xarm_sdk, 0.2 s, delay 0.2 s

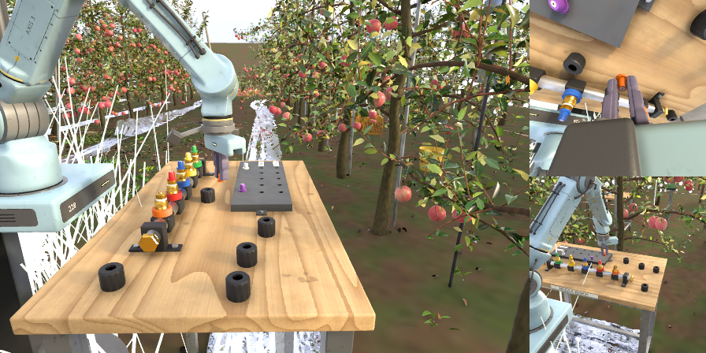R 550 -102 945, 0 0 -100, 57 -82 0, 12. Camera 638 -800 1155, 1 95 -30, 100 -1 0
arm.set_servo_cartesian([550.4, -102.4, 944.8, 179.9, -0.3, 34.7])
arm.set_gripper_position(142)

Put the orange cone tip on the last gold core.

arm.set_servo_cartesian([474.4, -175.8, 967.9, 180.2, 0.0, 34.6])
arm.set_gripper_position(89)
